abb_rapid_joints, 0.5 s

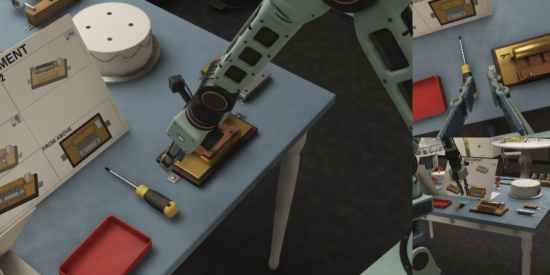R joints -14 36 1 117 -17 4 19, 552 127 897, 39 8 -92, 21 -98 0, 28. Torso joints 405. Base. Camera -134 626 1859, 52 -44 -73, -64 -77 1
MoveAbsJ [-13.6,35.9,0.5,117.3,-17.5,3.8,19.3], vmax, fine, tool0;
g_MoveTo 27.6;
Set_torso [404.7];
Set_base [0.0,0.0,0.0];

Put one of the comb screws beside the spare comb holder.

MoveAbsJ [18.6,37.5,17.9,112.0,-20.6,13.5,1.5], vmax, fine, tool0;
g_MoveTo 21.6;
Set_base [0.1,0.1,0.0];
